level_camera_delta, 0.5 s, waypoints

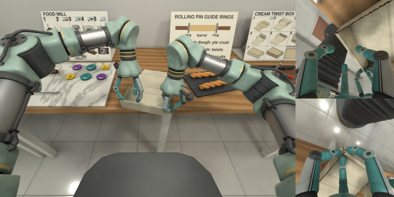R 87 419 332, -8 97 -22, -100 -6 7, 13, tips 0 -17 140, 17 3 144, -9 -2 137. L -68 376 366, 2 94 -35, 27 33 90, 62, tips 0 39 147, 33 -19 147, -34 -20 147. Base. Head 0 46. Camera 463, 0 73 68, 100 0 0

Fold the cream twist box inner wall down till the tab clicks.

R501501500499500500487t500502499i478493486m511501496 L500538498500500500501t500501500i501500500m500501500 B500501499 E500500
